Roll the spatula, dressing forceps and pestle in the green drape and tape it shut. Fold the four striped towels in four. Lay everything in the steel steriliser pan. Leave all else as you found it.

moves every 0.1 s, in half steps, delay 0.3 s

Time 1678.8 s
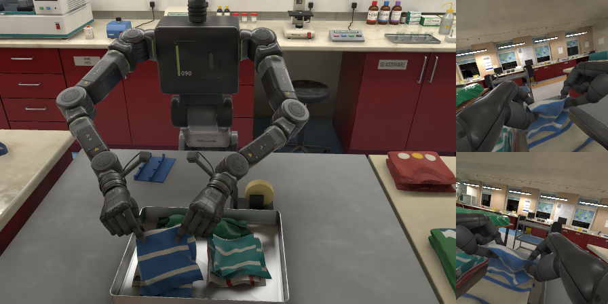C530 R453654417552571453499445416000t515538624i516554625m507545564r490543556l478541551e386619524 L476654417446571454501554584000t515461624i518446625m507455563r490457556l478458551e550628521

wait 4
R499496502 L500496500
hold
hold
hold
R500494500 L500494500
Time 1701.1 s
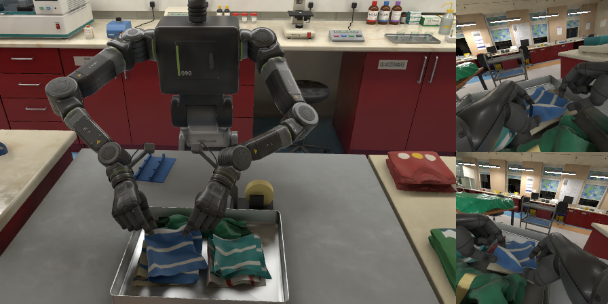C530 R455662434553580471498467406013t515527624i516566625m506544574r490540566l478540559e378612527 L477662434446580473501532595013t515473624i516434626m506456574r490460566l478460559e559633527

R501480522t500497500i500503500 L500480521t500502500i499498500
R501470522t500496500i500504500e485476503 L500468523t500504500i499496500
R501460522e485468503 L501460522t500502500i500499500
R498454515502500501500e486462501 L503454515t500503500i500497500
R498454511503498499500t500498500i500502500 L502452508503502499500
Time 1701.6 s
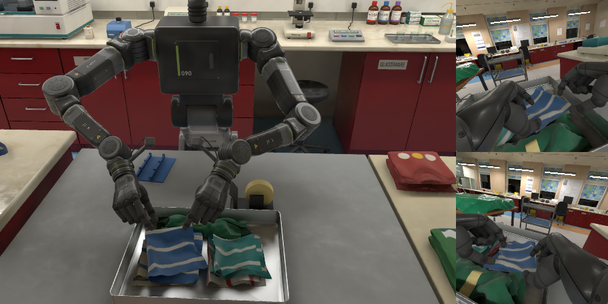C530 R455659438553580471498467406021t515522624i515572625m506544575r490541566l479539560e375611528 L477659438446580473501533595020t515477624i515429626m506456574r490460566l479461560e561634528

R495454504504498500500i500501500 L507456504t500502500i500498500
R492454502504500500500i500501500 L508454502503500499500t500502500i500498500
R492456502 L510458503503500499500i500499500
R494464503503500499500 L510464503
R495470501 L508472502502500501500
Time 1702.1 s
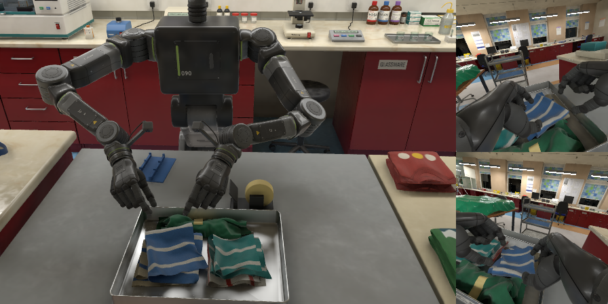C530 R454649441553581473499469405025t515519624i515575625m506544575r490541566l479539560e372603529 L478649440446580474502531595025t515481624i515425626m506456574r490460566l479461560e564630527

R495478501 L506480501502500501500
L503486502e505486496
L502492501
hold
hold
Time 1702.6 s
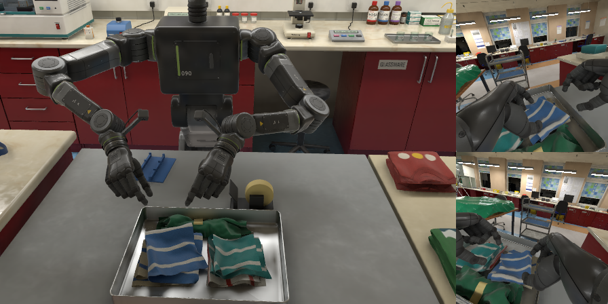C530 R452642441553581474499470404026t515519624i515575625m506544575r490541566l479539560e370596529 L480642441446581476502530595026t515482624i515425626m506456574r490460566l479461560e566626526

hold
R502498501 L510492506t501502500i500499500
R503498499t501501500i500498500 L522484510i500498500
R504500498t501504500i500496500m500500499l500500499 L538476515t500504500i500496500
R505500496t500502500i500499500m500499500 L548470521t500502500i500498500
R507502492t500502500i500498500 L559466525498500499500t500506500i500494500
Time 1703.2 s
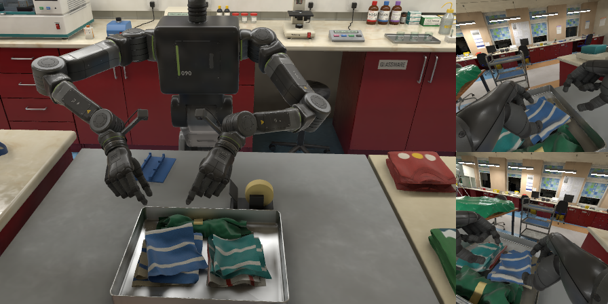C530 R452642441553581474499471404026t515519624i515575625m506544575r490541566l479539560e370596529 L481641441446581476502530596028t515483624i515424626m506456574r490460566l479461560e567624526

R510504490499500502500t500506499i500493499m500500498r500500498l500501499 L566464529t500502500i500498500
R513508489t500503500i500497500m500501500r499500500l500500501 L565466531t500506500i500494500
R514508487t500503500i500496500m500501500r499500500l500500501 L560472532500500500500t500502500i500498500
R515510486t500499501i500500501m500500501r500500501 L556476530498500499500t500507500i500493500
R517510487498500499500t500502500i500496500 L554478531t500503500i500498500e549478535
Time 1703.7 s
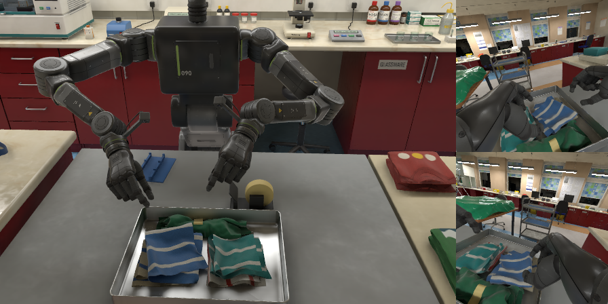C530 R454643439553581474499470404017t515524624i515569625m506543573r490541565l479539559e372596528 L494634446447581475501531595035t515488624i515418626m506456574r490460566l479461560e578621531

R517510487t500501500i500499500 L551480532497500501500t500507500i500493500e548476537
R518510485497500501500t500506499i500494499m500500499r500500499l500500499e524506486 L548482532t500503500i500497500
R521510484t500501500i500498500m500500501r500499500l501500500 L546484533t500508500i500492500
R523514483t500503500i500496500m500500501 L544484532t500504500i500497500
R526518483t500502501 L539488532498502499500t500508500i500493500
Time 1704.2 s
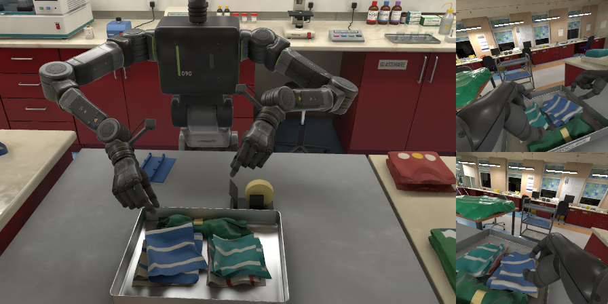C530 R458646435553581474499470405014t515526624i516567625m506543574r490540566l479539560e377599525 L508629454447580473501532595047t515496624i515410626m506456574r490460566l479461560e591616540

R532518481498500499500i500496500 L536488530t500504500i500496500
R534518481t500504500i500497500r500501500 L530492529497500501500t500508499i500492498
R535520479t499505500i500496500 L523494525t500504500i500497499
R535520479497502501500t499505500i500497500 L514496520t500506499i500494498
R534522481t500503499i500497499 L511496513t500504499
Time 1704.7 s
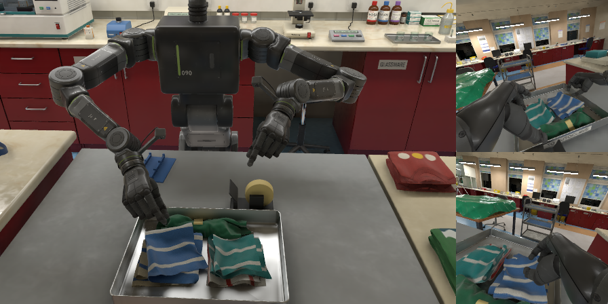C530 R465650430553581473499469405007t515530625i516561625m506543574r490540566l479539560e384601521 L518626461447580472502533594061t515505624i515401626m506456574r490460566l479461560e600612550

R532526481t501508497i501491497m500500498r500500498l500500498 L504498509
R529526482t500504500i500496500m499500500r499500500l499500500
R527528485t500501501i500499501m500500501
R523530488t500500502i500500502m500500501r500500501l500500501
R520528489498500499500t500503500i500497500
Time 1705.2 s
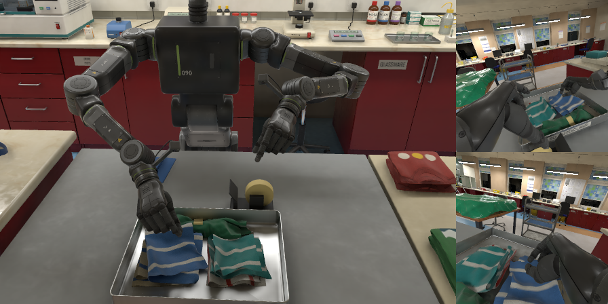C530 R474656425552581472499468405000t515539623i517553624m506543573r490540565l479539559e395607517 L522626464446580472501534594072t515512623i515395624m506456574r490460566l479461560e603610556

R517526491t500505500
R512520495t500505498i501495498m500500499
R506514497t501510496i502489496m500500497r500500497l500500498
R501506498t500504499i501495499l501500497
Rt500504499m500500497r500500497
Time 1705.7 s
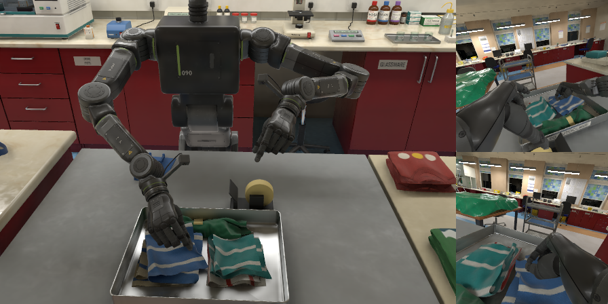C530 R480664421552580472499468405000t515541625i516553626m506543574r490540566l479539560e405612516 L522626464446580472501534594072t515512623i515395624m506456574r490460566l479461560e603610556

Rm500500497r500500497l501500498
Ri501494498m500500497r500501498l500501498
Ri501495498r500501498
L499498502
hold
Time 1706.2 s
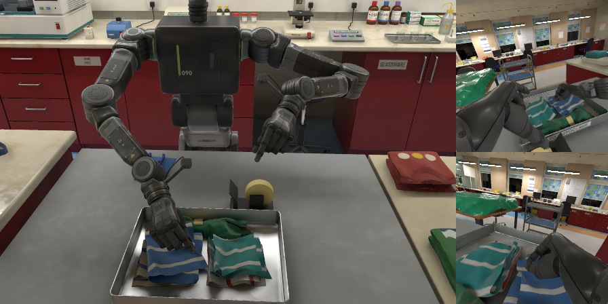C530 R480666421552580472499467405000t515541624i517552626m506544570r490540562l479539556e407614516 L522626464446580472501534594072t515512623i515395624m506456574r490460566l479461560e603610556

R496498502
hold
hold
Rt500504498i500496499
hold
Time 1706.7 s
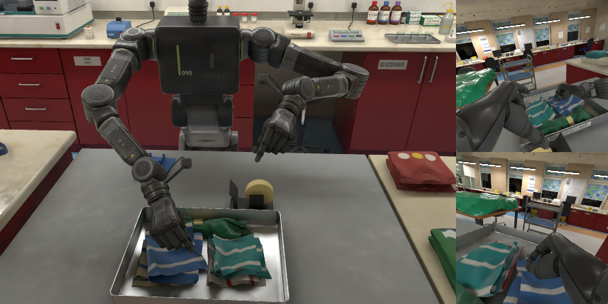C530 R480666421552580472499467405000t515541624i517552625m506543568r490541561l479540555e407614516 L522626464446580472501534594072t515512623i515395624m506456574r490460566l479461560e603610556

hold
hold
hold
hold
Rt501504499
hold
Ri501497499
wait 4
R499500502
R497506501
R497510501
R500510500t500503499
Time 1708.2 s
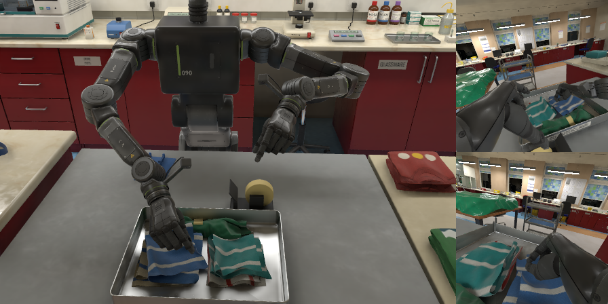C530 R480666421552580472499467405000t515540624i517552626m506543568r490541561l479540555e407614516 L522626464446580472501534594072t515512623i515395624m506456574r490460566l479461560e603610556

R500510500
R498510499
R497510501
R499508502
R499510502
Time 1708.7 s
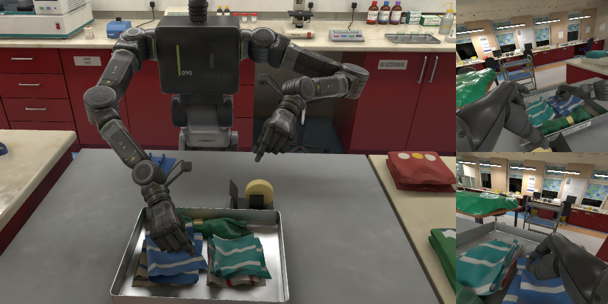C530 R480668420552580472499467405000t515540624i517552626m506543568r490541561l479540555e409616516 L522626464446580472501534594072t515512623i515395624m506456574r490460566l479461560e603610556

R500510500
R498510499t501508497i501493497
R498510499t501514494i502486494m500501499r500501499l500500499
R499496502t502517494i503483493m500500497r500501498l500501498
R498494503i503483493m500500497r500501497
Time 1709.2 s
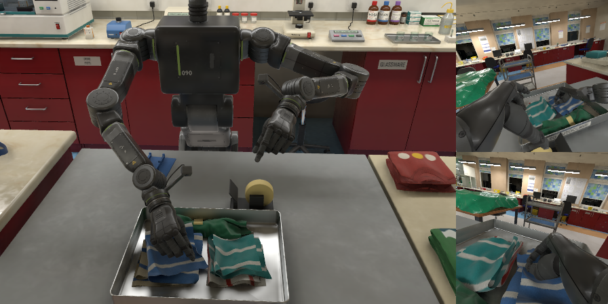C530 R480671420552580472499467405000t515540624i517552626m506543568r490541561l479540555e411617517 L522626464446580472501534594072t515512623i515395624m506456574r490460566l479461560e603610556

Rm500500497l500501498
Rt502516494m500501498r499501498l500501498
Rt502517494i503482493m500501498r499501498
hold
hold
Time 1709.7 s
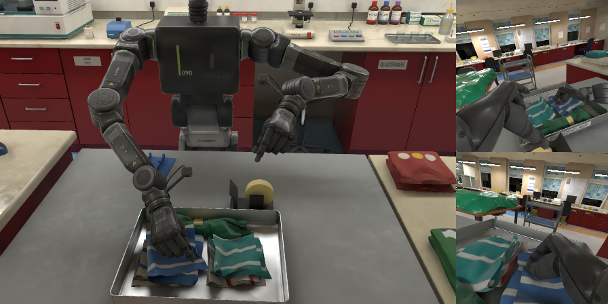C530 R480672420552580472499467405000t515542624i517551625m506544564r490542557l478542552e411617517 L522626464446580472501534594072t515512623i515395624m506456574r490460566l479461560e603610556

Rt502518493i502482492m500500499
Ri501481492
hold
Ri503481492
Rt503519493
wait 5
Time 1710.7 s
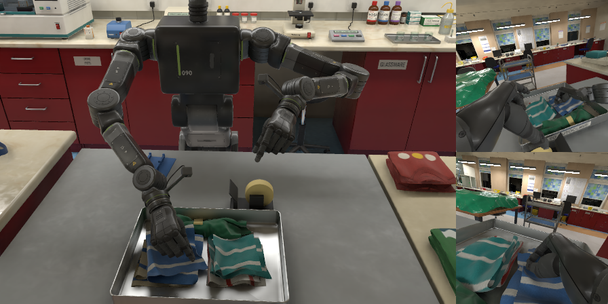C530 R480671420552580472499467405000t514542625i517550625m506545562r490543556l478542551e411617517 L522626464446580472501534594072t515512623i515395624m506456574r490460566l479461560e603610556

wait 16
R496498500
R495498497
R494498494
R495498493
R495498493
R497498494
R494500494
R494500494
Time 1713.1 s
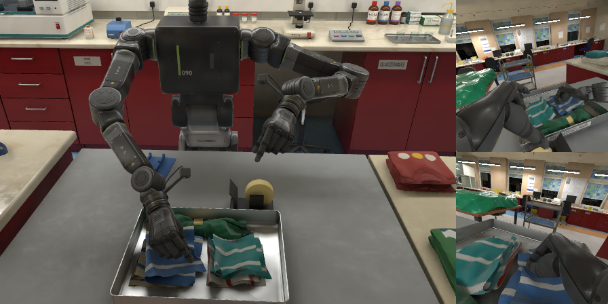C530 R479671418552580472499468405000t514542625i517550625m506545562r490543556l478542551e412616516 L522626464446580472501534594072t515512623i515395624m506456574r490460566l479461560e603610556

R494500494
R495498493
R495500493
R494498494
hold
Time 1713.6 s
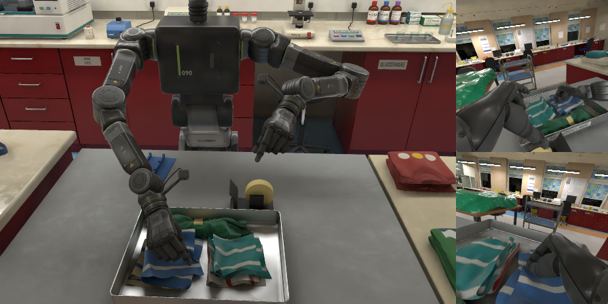C530 R478671416552580472499467405000t514542625i517550625m506545562r490543556l478542551e415614515 L522626464446580472501534594072t515512623i515395624m506456574r490460566l479461560e603610556

hold
R499500502
hold
hold
hold
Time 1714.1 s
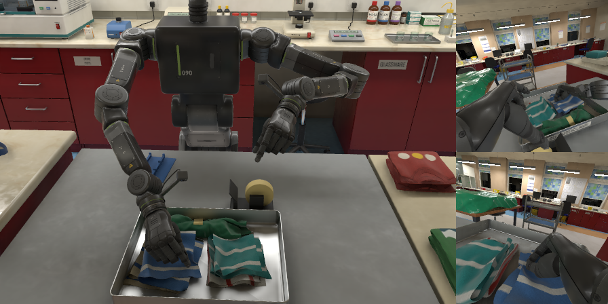C530 R478671415552580472499467405000t514542625i517550625m506545562r490543556l478542551e416613515 L522626464446580472501534594072t515512623i515395624m506456574r490460566l479461560e603610556

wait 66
R500488504501500498500
R500478504503502499500t503516494i503485494r500501499l500500499
R501472505504504500500t502511496i502490496m500500502r500499501l501499501
R501474505504506500500t502505498i501496498m500499506r500498504l501497503
R502480508507508500500t502495500i499508501m500499510r500499506l501498507
R504484509509510501500t501498500i499503500m500499509r500499505l500499504
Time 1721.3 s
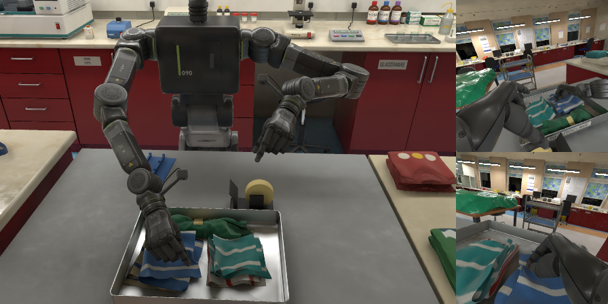C530 R478670415553580472498468405000t513541625i517550625m506545562r490543556l478542551e415612515 L522626464446580472501534594072t515512623i515395624m506456574r490460566l479461560e603610556

R503486506510512503500t501493500i499507500r500500502l500500502
R503488506510512503500t500498500i500502500r500500502l500500502
R503490506510512503500t500493500i499507500r500500502
R503492506511510502500t500498500i500502500r500500502e516478496
R503492506511512502500t500493500i499507500r500500502l501500501e519480495
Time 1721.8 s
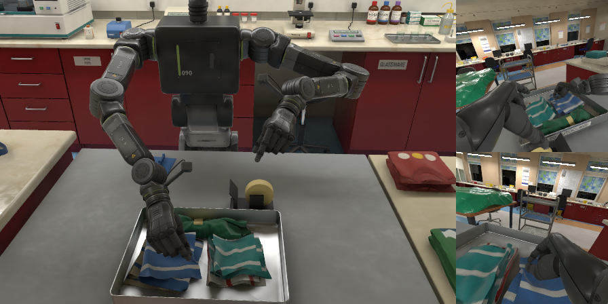C530 R479666416550583473491474404000t515538624i516556626m506543574r490541562l478539557e414608514 L522626464446580472501534594072t515512623i515395624m506456574r490460566l479461560e603610556

R501494505510512503500t500498500i499502500l501500501
R502496508510512503500t500493500i499506500r500499501
R502496508511512502500t500498500i500501500r500499501
R501496510511512502500t500493500i500507500
R503500511511512502500t500499500i500502500
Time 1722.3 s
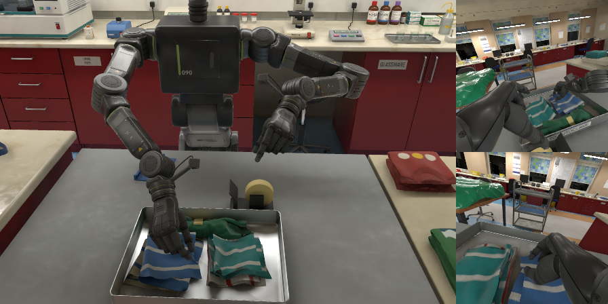C530 R480665417545586476482483403007t515531624i515563626m506543574r490541565l479539559e417604513 L522626464446580472501534594072t515512623i515395624m506456574r490460566l479461560e603609556

R503502511511510502500t501494500i500507500
R503506511512510500500t501499500i500501500
R501506510511510502500t500493500i500506500
R500508507509510501500t500498500i500501500
R500510504t500493500i500507500
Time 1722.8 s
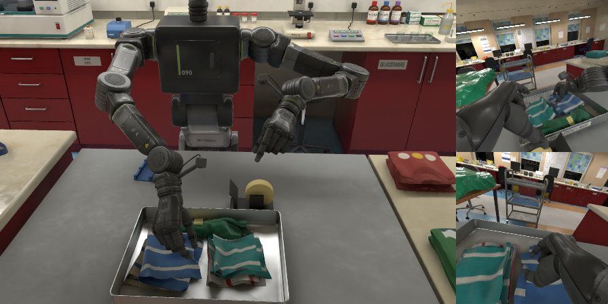C530 R481665419542588480473491404016t515525624i515568626m506543574r490540566l479539559e420602512 L522626464446580472501534594072t515512623i515395624m506456574r490460566l479461560e603610556

R499512502t500493500i500507500
R497508501t500494500
hold
R498498503500500500500
hold
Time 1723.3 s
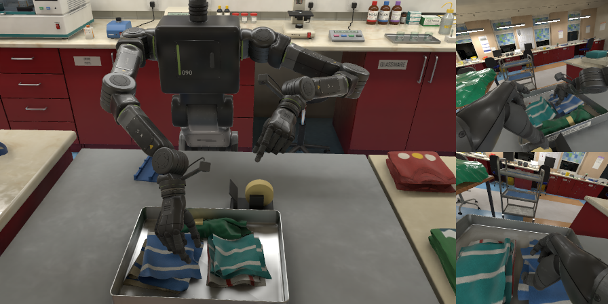C530 R481668420541590483467497406028t515517624i515577626m506543574r490540566l479539559e423604513 L522626464446580472501534594072t515512623i515395624m506456574r490460566l479461560e603610556

hold
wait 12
R496498502497502501500
R496500502492502502500
R495502501489502503500
R496502502491500504500
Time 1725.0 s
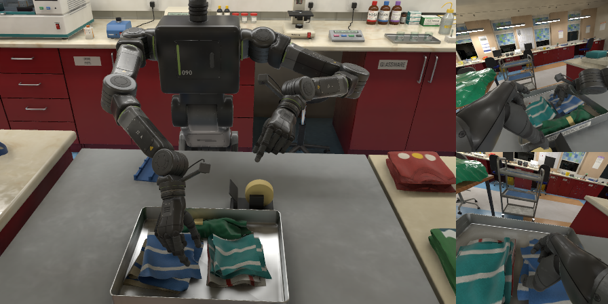C530 R481669420540590483467497406032t515514624i515579626m506543574r490540566l479539559e423604513 L522626464446580472501534594072t515512623i515395624m506456574r490460566l479461560e603610556

R495504504495500501500
R498504503497500501500
R498506503
R501504503
R499504502
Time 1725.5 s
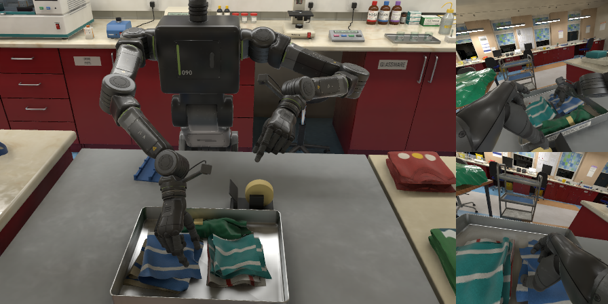C530 R480669420538589477466490406032t515514624i515579626m506543574r490540566l479539559e422604513 L522626464446580472501534594072t515512623i515395624m506456574r490460566l479461560e603610556

R499504502
R496506502
R496506502
R496506502
R499506502
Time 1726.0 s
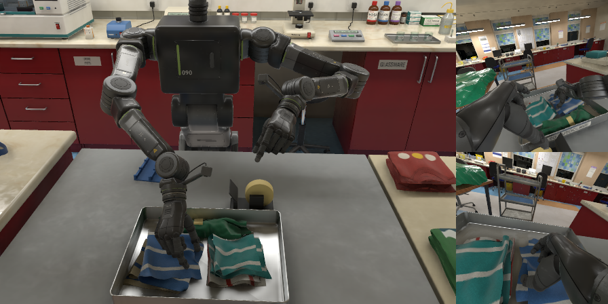C530 R481671420538589476466490406032t515514624i515579626m506543574r490540566l479539559e423606513 L522626464446580472501534594072t515512623i515395624m506456574r490460566l479461560e603610556

R499496502
hold
Rt498500500
Rt499500500
hold
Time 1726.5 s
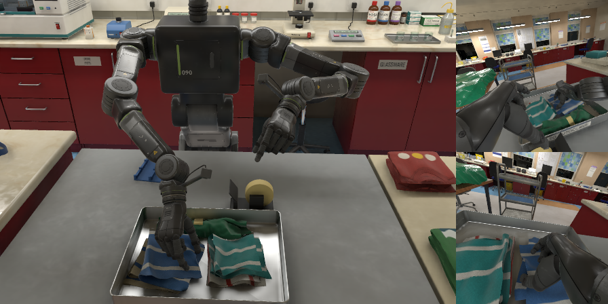C530 R480672420538589477466490406032t516514624i515579626m506543574r490540566l479539559e423606513 L522626464446580472501534594072t515512623i515395624m506456574r490460566l479461560e603610556

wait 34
R498500503
R498502503
hold
hold
hold
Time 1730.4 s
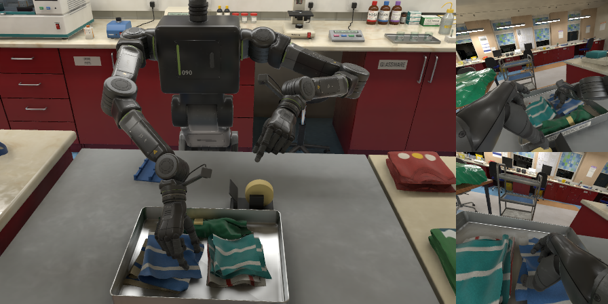C530 R480672420538589476466490406032t515514624i515579626m506543574r490540566l479539559e423606513 L522626464446580472501534594072t515512623i515395624m506456574r490460566l479461560e603610556

hold
hold
hold
Rt499499500
hold
hold
hold
hold
hold
hold
hold
hold
hold
Rt498499500
hold
Rt498498500
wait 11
R499500502
R498500499503500499500
hold
Rt498497500i500502500
hold
R498500499t498496500i499503500
